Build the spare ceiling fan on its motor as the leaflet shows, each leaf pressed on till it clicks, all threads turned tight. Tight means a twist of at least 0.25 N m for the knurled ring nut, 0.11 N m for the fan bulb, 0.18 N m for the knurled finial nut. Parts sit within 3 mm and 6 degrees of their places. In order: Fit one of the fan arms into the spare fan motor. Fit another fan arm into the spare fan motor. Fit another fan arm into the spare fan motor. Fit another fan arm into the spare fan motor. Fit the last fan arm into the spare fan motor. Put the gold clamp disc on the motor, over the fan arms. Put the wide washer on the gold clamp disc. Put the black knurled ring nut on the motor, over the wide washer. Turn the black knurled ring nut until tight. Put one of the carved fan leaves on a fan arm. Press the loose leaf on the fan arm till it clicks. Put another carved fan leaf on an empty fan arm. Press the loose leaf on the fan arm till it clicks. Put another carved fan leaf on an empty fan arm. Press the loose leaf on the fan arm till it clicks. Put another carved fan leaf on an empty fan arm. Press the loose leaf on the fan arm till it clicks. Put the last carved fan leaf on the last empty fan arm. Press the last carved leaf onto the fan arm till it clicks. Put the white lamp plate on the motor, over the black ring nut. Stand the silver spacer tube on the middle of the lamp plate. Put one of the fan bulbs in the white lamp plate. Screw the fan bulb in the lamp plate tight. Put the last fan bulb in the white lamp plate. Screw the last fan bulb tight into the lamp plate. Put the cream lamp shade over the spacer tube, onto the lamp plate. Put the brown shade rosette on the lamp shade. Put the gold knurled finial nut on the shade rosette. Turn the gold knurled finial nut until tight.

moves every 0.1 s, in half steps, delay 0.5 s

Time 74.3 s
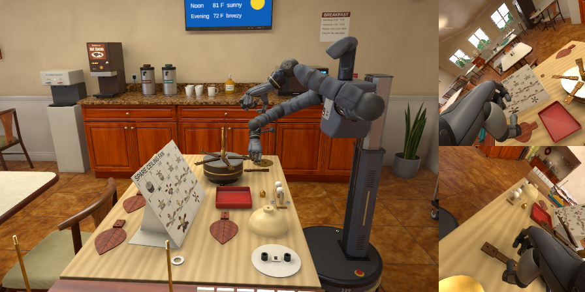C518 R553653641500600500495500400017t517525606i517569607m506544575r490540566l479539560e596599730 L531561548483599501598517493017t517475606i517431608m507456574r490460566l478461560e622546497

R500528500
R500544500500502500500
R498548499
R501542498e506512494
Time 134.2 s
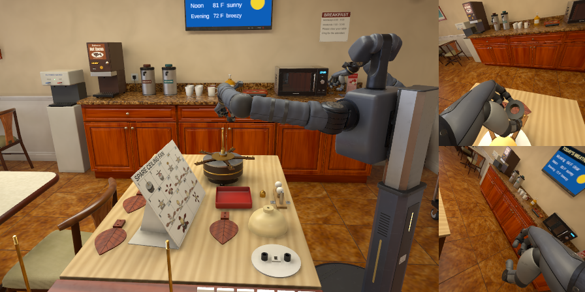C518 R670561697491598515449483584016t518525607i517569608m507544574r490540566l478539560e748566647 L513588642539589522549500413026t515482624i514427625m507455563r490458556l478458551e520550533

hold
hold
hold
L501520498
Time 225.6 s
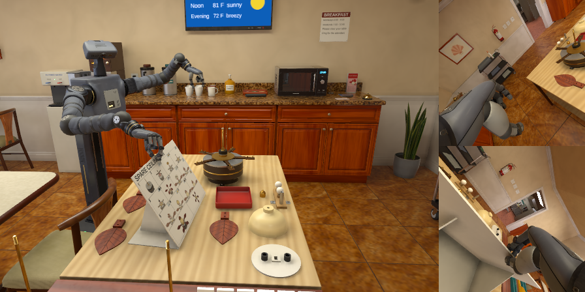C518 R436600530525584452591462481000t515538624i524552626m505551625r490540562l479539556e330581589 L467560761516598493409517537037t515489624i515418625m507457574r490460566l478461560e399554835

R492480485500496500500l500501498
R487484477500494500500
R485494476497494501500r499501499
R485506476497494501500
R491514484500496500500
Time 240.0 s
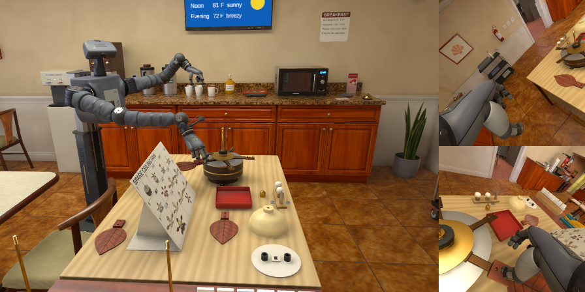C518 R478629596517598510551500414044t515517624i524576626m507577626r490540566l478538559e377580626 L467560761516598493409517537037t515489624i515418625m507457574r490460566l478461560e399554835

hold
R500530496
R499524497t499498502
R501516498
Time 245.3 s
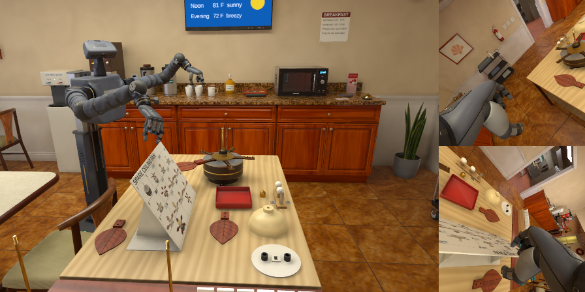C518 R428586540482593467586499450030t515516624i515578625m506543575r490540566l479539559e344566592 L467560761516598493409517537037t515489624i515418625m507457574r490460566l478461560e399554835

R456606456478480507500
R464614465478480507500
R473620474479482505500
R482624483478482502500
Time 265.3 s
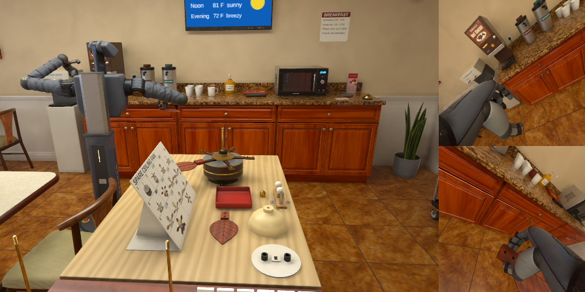C518 R385619875502600499545500589028t516525624i524567625m507568625r490543556l478542551e434589801 L217561874500599517501517401037t515489624i515418625m507457574r490460566l478461560e175554782

L503498499 B516499463
B518499459
B521499454
R502502501 L503502504 B523499448
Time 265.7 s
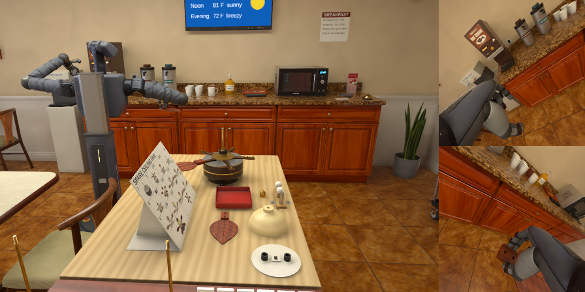C518 R388617872502600500547499588028t516525624i524567625m507568625r490543556l478542551e435589800 L221560875501598518499518402037t515489624i515418625m507457574r490460566l478461560e176554787

B525499443
R503500499500502500500 B527498438
B530498434
B531498431
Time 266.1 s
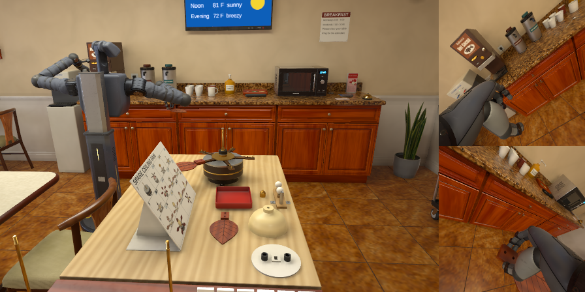C518 R403618871502600499557500582028t516525624i524567625m507568625r490543556l478542551e441589792 L237560892502598517488518402037t515489624i515418625m507457574r490460566l478461560e183554809

B532498428
L502500501 B534497424
B535497421
B536497420
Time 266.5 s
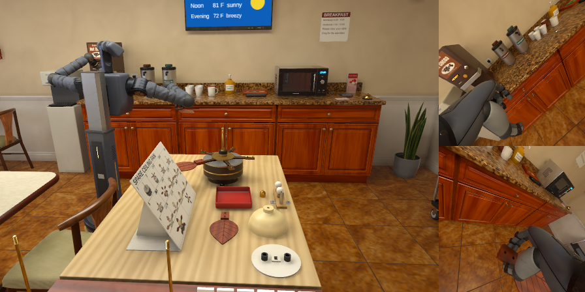C518 R424618864502600499570500571028t516525624i524567625m507568625r490543556l478542551e449589780 L264560914505598517471517406037t515489624i515418625m507457574r490460566l478461560e197554841

B536497419
B537497417
R499500497 B537497416
B538497415
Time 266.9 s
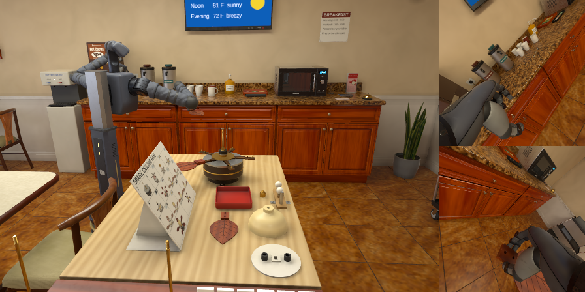C518 R449618850501600499584499554028t516525624i524567625m507568625r490543556l478542551e455589763 L304560934509598515451517414037t515489624i515418625m507457574r490460566l478461560e222554877

B538497415
B537497416
B536497417
B536497419
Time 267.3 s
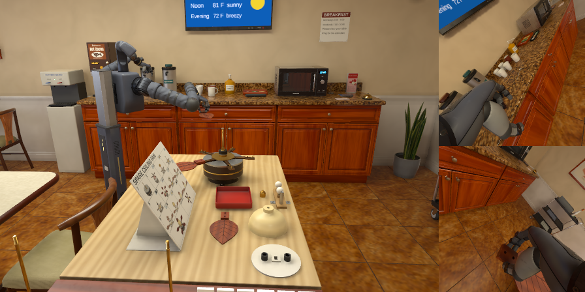C518 R474618828501600498595500531028t516525624i524567625m507568625r490543556l478542551e457589743 L354560946512598512432517429037t515489624i515418625m507457574r490460566l478461560e260554911

B535497421
B534497424
B533497427
B531497430
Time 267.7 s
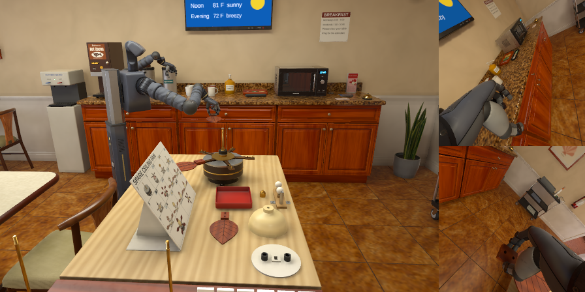C518 R492618800500600498600500505028t516525624i524567625m507568625r490543556l478542551e454589721 L407560944515599509416517449037t515489624i515418625m507457574r490460566l478461560e307554935

B529497434
R498498499 B528497439
L497498501 B526498444
B523498449
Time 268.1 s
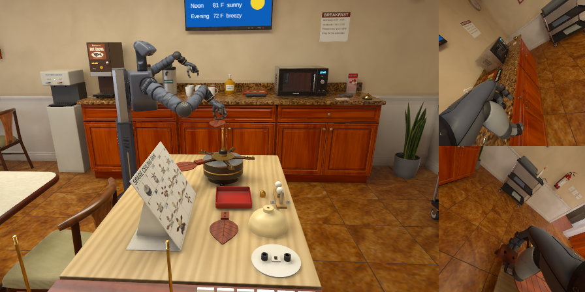C518 R502618770500600498598500481028t516525624i524567625m507568625r490543556l478542551e446589703 L454560930517599505406517471037t515489624i515418625m507457574r490460566l478461560e356554945

R499498502 B521498453
R499498502 B519498458
B517498464
L497500501 B514499470
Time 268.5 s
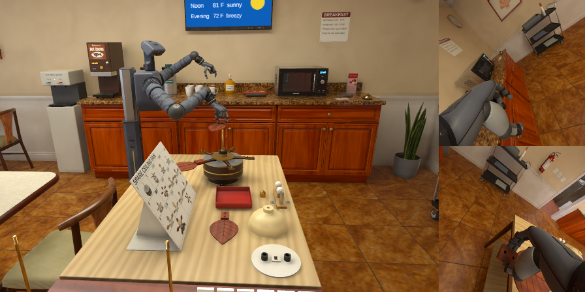C518 R505618742500600498592500461028t516525624i524567625m507568625r490543556l478542551e436589689 L491560909517598501402517491037t515489624i515418625m507457574r490460566l478461560e398554945

R499498502 B511499476
B508499481
L496498503 B505499485
R499498502 L496500503 B503499491
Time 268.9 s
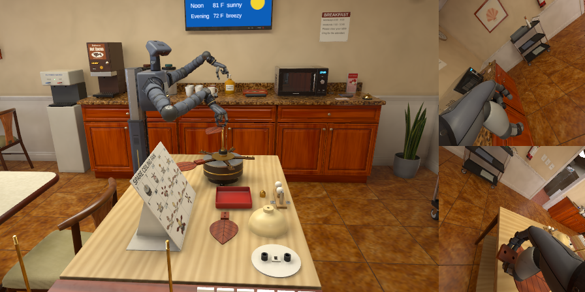C518 R503618723499600498585500448028t516525624i524567625m507568625r490543556l478542551e428589680 L515560891517598499402517506037t515489624i515418625m507457574r490460566l478461560e428554939

B504499496
L499500502 B513499498
B527499500
B541499505
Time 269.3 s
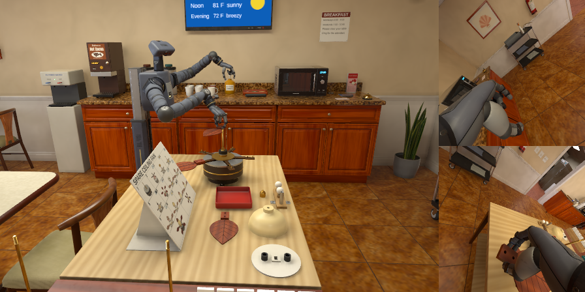C518 R502618714499600498581500441028t516525624i524567625m507568625r490543556l478542551e423589677 L526560879517598498402517513037t515489624i515418625m507457574r490460566l478461560e443554935

R511508497499498502500 B551500510
B557500510
B560501510
B558501509
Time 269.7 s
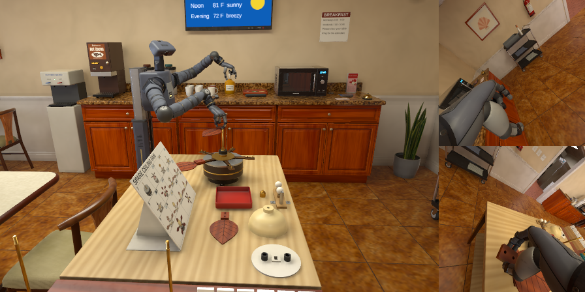C518 R502617711500600498580499440028t516525624i524567625m507568625r490543556l478542551e423589675 L529560876518598497403518516037t515489624i515418625m507457574r490460566l478461560e448554933

B552501508
Rt505531489m498485494 B542501506
B530501506
B516501505
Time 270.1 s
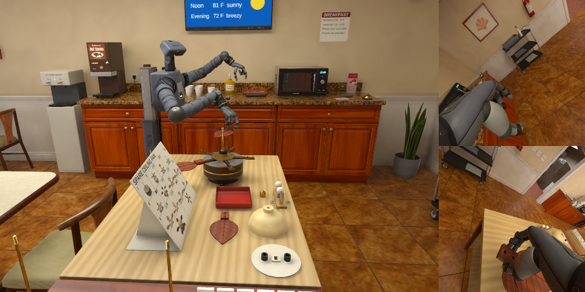C518 R523618706499600498580499440028t516525624i524567625m507568625r490543556l478542551e443589671 L551560871517598497403517516037t515489624i515418625m507457574r490460566l478461560e470554929

R492494502 B505501500
Rt502531489m500487495 B500501489
B499501475
L503500495 B499501463
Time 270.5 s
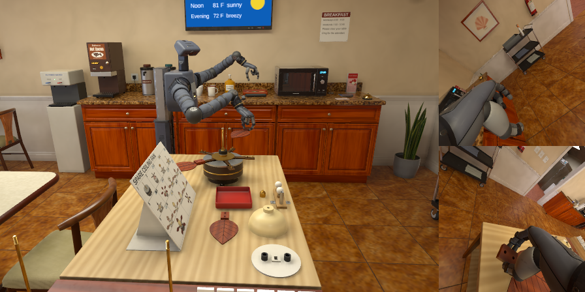C518 R546618703499600498580500440028t516524624i524567625m506568625r490543556l478542551e466589668 L574561869517599497403517516037t515489624i515418625m507457574r490460566l478461560e491554926

B500501454
R499500497 L502500496 B500501446
R496498498 L498498499 B500501439
Rt501531489 B499501432
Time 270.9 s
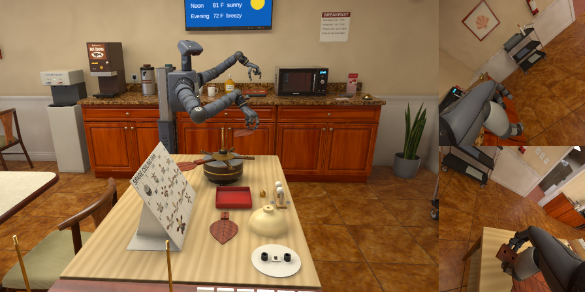C518 R550618703499600497580499440028t518524624i524568625m505567625r490543556l478542551e470589667 L576560869517598497403517515037t515489624i515418625m507457574r490460566l478461560e495554925

L499498497 B499501427
R498500499500502500500 B500501423
R498500499 B500501421
B500501421
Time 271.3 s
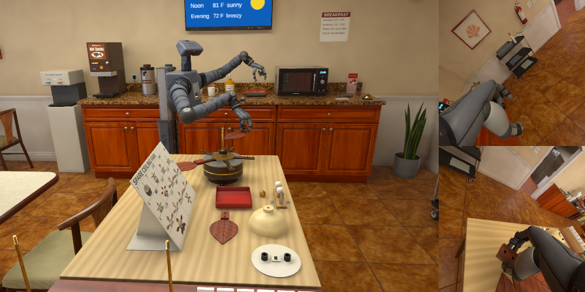C518 R537618688499600498572499431028t517524624i524568625m505567625r490543556l478542551e453589664 L585560849517598495406517528037t515489624i515418625m507457574r490460566l478461560e511554916

B500501422
B500501424
Rt501531489 B500501428
R500500500 B500501434
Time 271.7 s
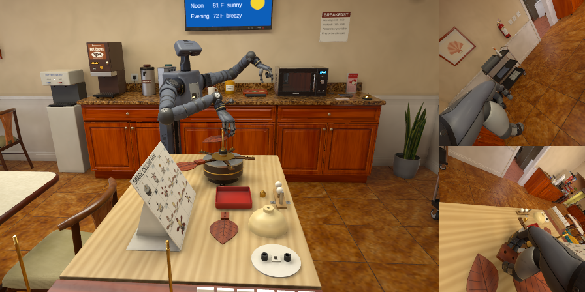C518 R510618669499600498555499416028t516524624i524567625m505567625r490543556l478542551e423589663 L592560815515598491414517548037t515489624i515418625m507457574r490460566l478461560e535554896

B500501441
B500501449
L500500504 B500501459
R502498501 B500501469
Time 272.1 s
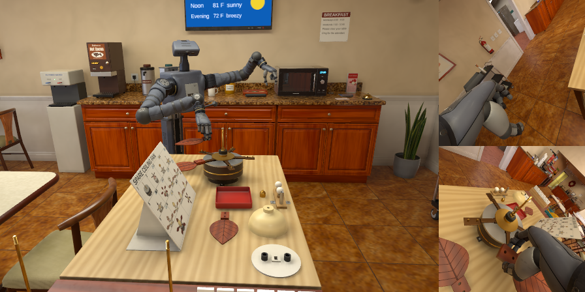C518 R477618654498600499533499406028t516524624i524567625m505567625r490543556l478542551e392589669 L592560777513598488427517566037t515489624i515418625m507457574r490460566l478461560e555554870

R504498502 B500501480
B500501491
R504500502500498500500 L503500504
hold
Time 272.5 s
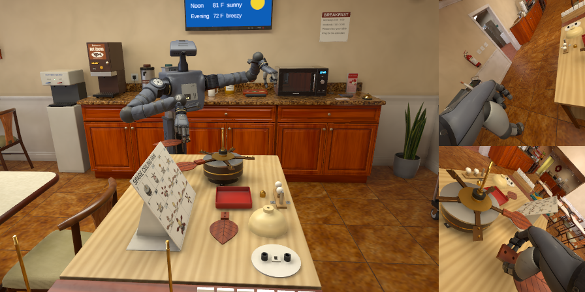C518 R450618649498600499516499401028t515524624i524567625m505567625r490543556l478542551e369589679 L585560749510598486441517579037t515489624i515418625m507457574r490460566l478461560e566554847

hold
hold
hold
R521502516500514500500 B500500500
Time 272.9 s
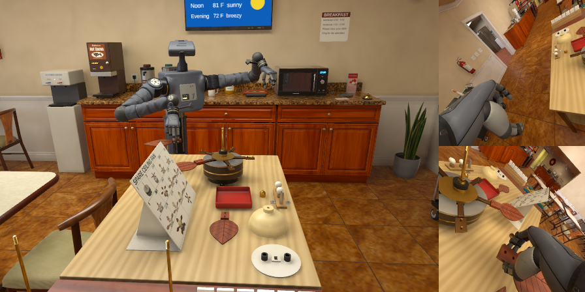C518 R441618648498600499509499400028t515524624i524567625m505567625r490543556l478542551e361589683 L581560739509598485446517582037t515489624i515418625m507457574r490460566l478461560e569554838

R542506532500528500500
R556508535499534502500
R561510530501534503500e590506476
R565510530502534501500e586452462
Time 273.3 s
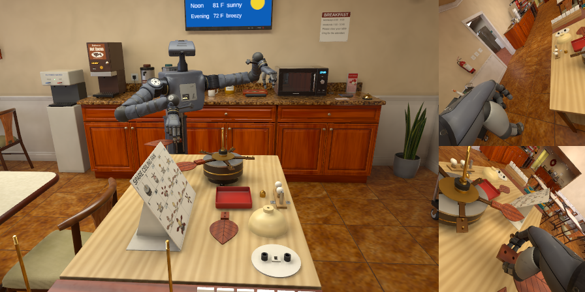C518 R441618648498600499510499401028t515524624i524567625m505567625r490543556l478542551e361589683 L582560740509598485446517582037t515489624i515418625m507457574r490460566l478461560e568554838

R574512514502542501500e599412455
R584514495501552503500t501531489m500486494e618412465
R583514463499554502500e621436485
R573516439500552500500e611454500
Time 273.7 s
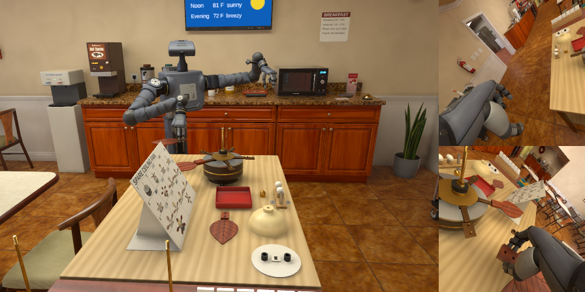C518 R450620654498600500490499400028t515524624i524567625m505567625r490543556l478542551e373594680 L582560740509598485446517582037t515489624i515418625m507457574r490460566l478461560e568554838

R551520443500542500500e585466507
R529524463500526500500e557480508
R512516482501512498500e525490504
R503506495
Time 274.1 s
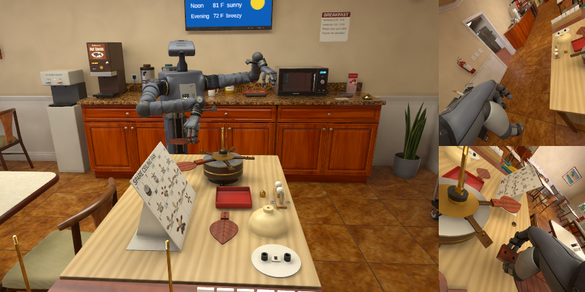C518 R467623655497600501458500409028t515525624i524567625m505568625r490543556l478542551e396581672 L581560740510598485446517582037t515489624i515418625m507457574r490460566l478461560e568554838

hold
hold
R500500500
R503504499500502504500
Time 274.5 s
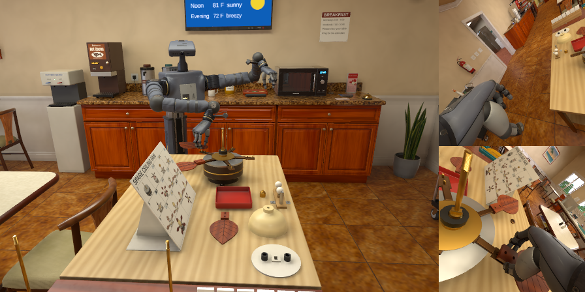C518 R477627645496600502435499424028t514525624i524567625m505568625r490543556l478542551e415573673 L582560739509598485446517582037t515489624i515418625m507457574r490460566l478461560e568554838

R504508500499506506500t504530489m500485494e522496505
R504510500499506506500e518490505
R501508498e508490502
R499508502e504490500
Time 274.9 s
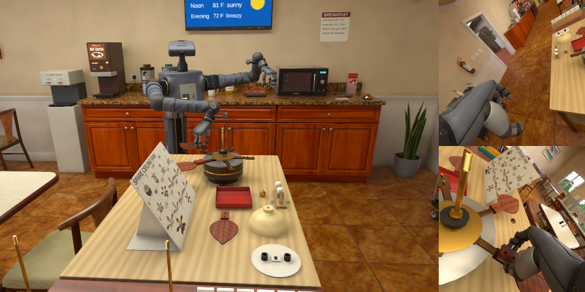C518 R477627645497600502435500424028t514525624i524567625m505568625r490543556l478542551e415572673 L582560740509598485446517582037t515489624i515418625m507457574r490460566l478461560e568554838

R496508503e498492499
R497508501e496494500
R500508500e500494500
R500508500e504496500
